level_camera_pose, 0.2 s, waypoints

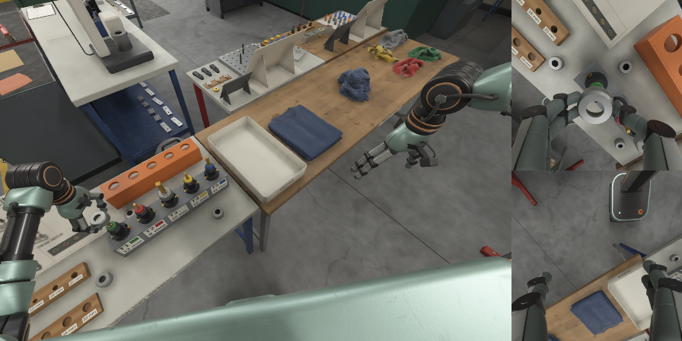R 337 455 327, 0 100 0, -99 0 -16, 126, tips 0 -75 146, 12 74 147, -12 74 147. L -498 642 264, 0 100 0, 6 0 100, 41, tips 0 29 145, 12 -29 146, -12 -29 146. Base. Camera 875, 0 82 57, 100 0 0
R584614332500600500401500484126t500500500i500500500m500500500 L376660316500600500506500600041t500500500i500500500m500500500 B500500500

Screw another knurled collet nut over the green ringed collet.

L376664316500600500501500600026t500476492i500520495m500519495
